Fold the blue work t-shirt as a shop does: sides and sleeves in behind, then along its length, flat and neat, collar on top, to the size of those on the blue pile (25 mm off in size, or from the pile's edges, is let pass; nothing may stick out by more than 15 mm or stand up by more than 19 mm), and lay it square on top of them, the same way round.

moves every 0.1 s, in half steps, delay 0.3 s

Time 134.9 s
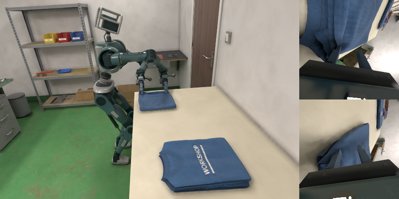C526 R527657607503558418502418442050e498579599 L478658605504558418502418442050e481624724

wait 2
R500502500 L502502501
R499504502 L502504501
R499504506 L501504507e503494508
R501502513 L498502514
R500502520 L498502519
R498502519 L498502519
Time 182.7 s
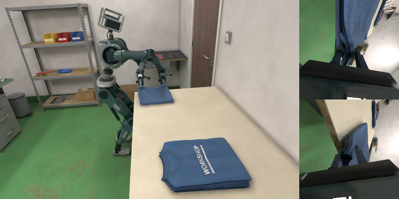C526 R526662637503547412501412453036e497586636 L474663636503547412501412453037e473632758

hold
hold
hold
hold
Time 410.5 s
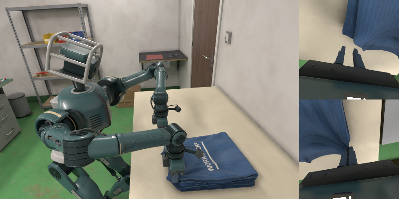C526 R514651379500600500504500400004e444585353 L508646438500600500505500400024e508580512

hold
hold
hold
hold
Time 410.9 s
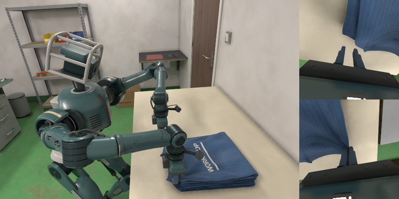C526 R514651377500600500504500400004e444585353 L508646438500600500505500400024e508580512

hold
L502506496
L504514491
L506518487
L506518487
L505516489
L504516491
L505514493
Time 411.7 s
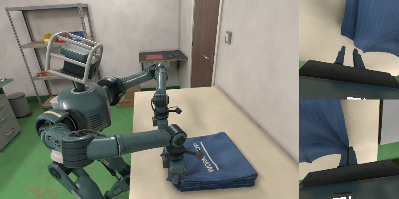C526 R514651377500600500504500400004e444585353 L509648436500600500505500400024e508582509

L504512495
L503510497
L503510499
L502510501
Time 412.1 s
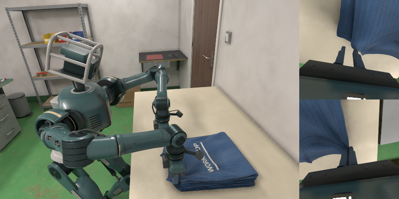C526 R514651377500600500504500400004e444585353 L510651435500600500505500400024e509583508

L502510501
L502510501
L504510500
L504510500
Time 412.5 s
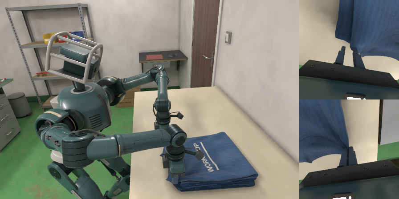C526 R514651377500600500504500400004e444585353 L510653434500600500505500400024e509585508

L502510501
L502508501
L502508501
L503506499
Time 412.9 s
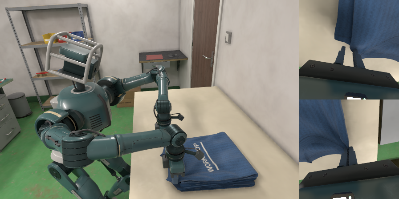C526 R514651377500600500504500400004e444585353 L511656435500600500505500400024e509586507

hold
hold
hold
hold
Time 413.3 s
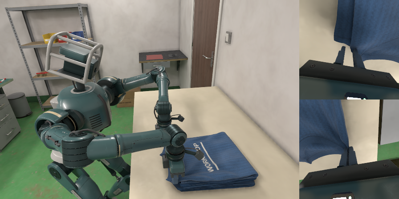C526 R514651377500600500504500400004e444585353 L511657435500600500505500400024e510587507

hold
L500500500500500500497
hold
L500502500500500500494
hold
L499502502500500500496
hold
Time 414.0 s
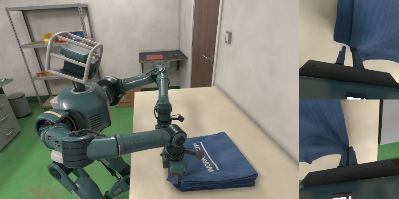C526 R514651377500600500504500400004e444585353 L511657435500600500505500400018e510587507

hold
L500502500500500500496
hold
hold
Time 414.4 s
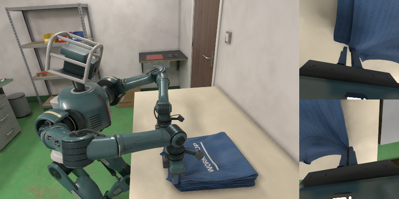C526 R514651377500600500504500400004e444585353 L511657435501600500505500400014e510587508

hold
hold
L500500500500500500496
hold
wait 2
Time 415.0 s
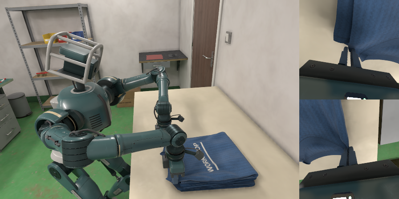C526 R514651377500600500504500400004e444585353 L511657435501600500505500400004e510587508

L500502500502500501495
hold
hold
hold
hold
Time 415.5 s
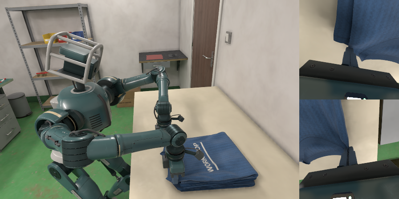C526 R514651377500600500504500400004e444585353 L511657435501600500505500400000e510587507

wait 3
L500492500
L499484502
L497480501
L498482499500500500510
L499486497e496486500
